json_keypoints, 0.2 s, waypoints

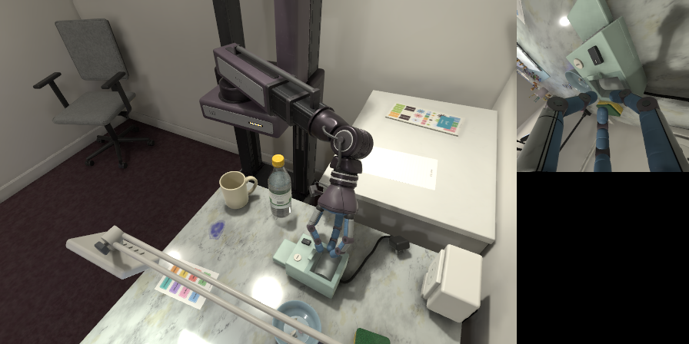R 473 522 99, 64 9 -76, -40 89 -23, 21, tips 0 -18 147, 17 10 147, -16 8 147. Camera 813 602 681, -58 -43 -69, -51 85 -10
{"arm": {"points": [395.4, 510.9, 189.7, 480.9, 503.7, 103.3, 464.5, 540.3, 93.9], "thumb": [0.0, -18.2, 146.5], "index": [17.2, 10.0, 147.1], "middle": [-15.5, 8.5, 146.7]}}

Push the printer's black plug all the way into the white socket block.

{"arm": {"points": [365.6, 545.0, 191.7, 448.5, 533.3, 103.3, 442.7, 574.3, 102.1], "thumb": [0.0, -18.2, 146.0], "index": [17.3, 9.9, 147.2], "middle": [-15.8, 8.6, 146.4]}}
